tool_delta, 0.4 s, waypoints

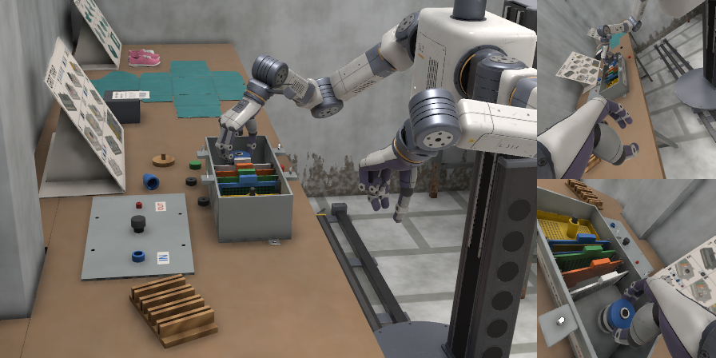R -58 667 1669, -1 100 1, -78 0 -63, 48, tips 15 13 125, 24 76 126, 6 76 125, -10 43 56, -22 42 51. L 221 532 1100, -1 100 0, 43 0 -90, 35, tips 15 -22 125, 24 -71 125, 6 -72 126, -10 -40 66, -21 -39 59. Base. Camera 752, 1 40 92, 100 -3 0

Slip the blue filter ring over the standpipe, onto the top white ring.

R500500507500500500485t501519498i499491499m501491497r500500500l500500500 L500500500500500500501t500500500i500499500m500500500r500500500l500500500 B500500500
